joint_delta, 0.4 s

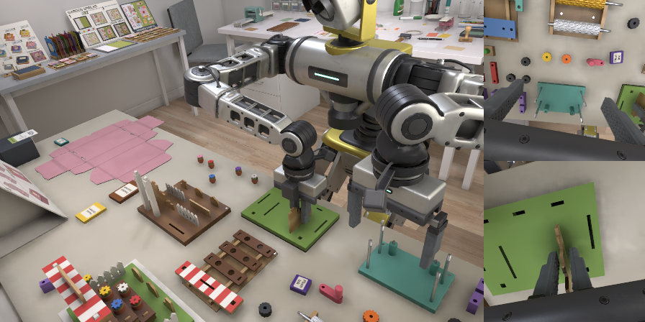R joints 92 -2 -102 100 -90 78 -85, 309 89 40, 0 0 -100, -12 99 0, 16. L joints 110 73 -92 110 -79 104 -142, 380 344 197, 0 0 -100, 0 -100 0, 110. Torso joints 296. Base. Camera 770 544 617, -48 -69 -54, -77 63 -12

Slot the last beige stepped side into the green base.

R526506531507530525498500 B500500500
